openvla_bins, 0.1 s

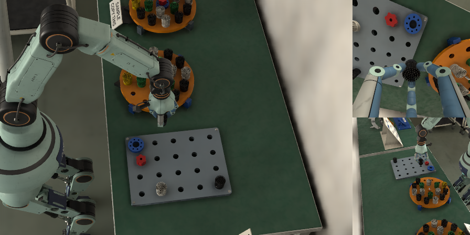R -50 0 1772, -1 53 85, 6 -84 53, 27, tips 0 -21 145, 18 10 146, -19 12 146. Base. Camera 1649, 3 -53 -85

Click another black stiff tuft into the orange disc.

117 114 136 128 129 130 23 128 128 128 128 128 128 128 128 128 128 128 128
